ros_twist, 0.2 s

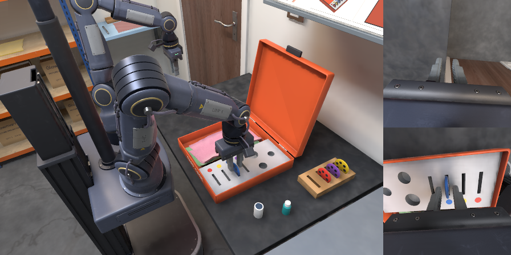R 341 -291 57, 2 0 -100, -100 1 -2, 23. L 371 260 142, 0 0 -100, 0 100 0, 22. Base. Camera 28 -776 725, 26 71 -65, 90 -43 -10

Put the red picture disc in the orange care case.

right_twist: {linear: {x: -0.001, y: 0.000, z: 0.123}, angular: {x: 0.00, y: 0.00, z: 0.00}}
right_gripper: {position: 0.023}
left_twist: {linear: {x: 0.000, y: 0.000, z: 0.000}, angular: {x: 0.00, y: 0.00, z: 0.00}}
left_gripper: {position: 0.022}
cmd_vel: {linear: {x: 0.000, y: 0.000}, angular: {z: 0.00}}
